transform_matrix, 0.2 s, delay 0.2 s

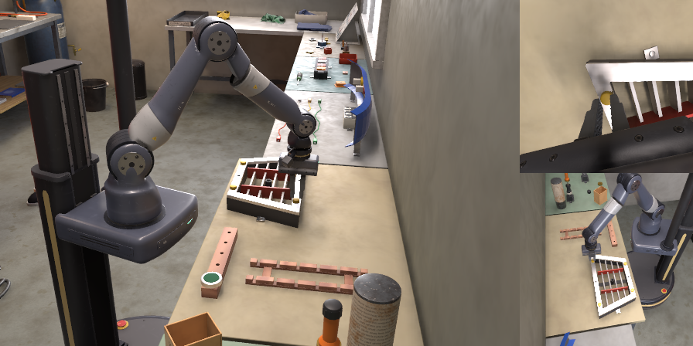R 408 314 864, 0 0 -100, -97 -25 0, 15. Camera 864 -978 1579, -37 82 -43, 91 42 2
matrix: 0.252 -0.968 -0.003 0.408 -0.968 -0.252 0.000 0.314 -0.001 0.003 -1.000 0.864; gripper: 0.015

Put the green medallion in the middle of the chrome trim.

matrix: 0.252 -0.968 -0.002 0.403 -0.968 -0.252 0.003 0.277 -0.003 0.001 -1.000 0.879; gripper: 0.068
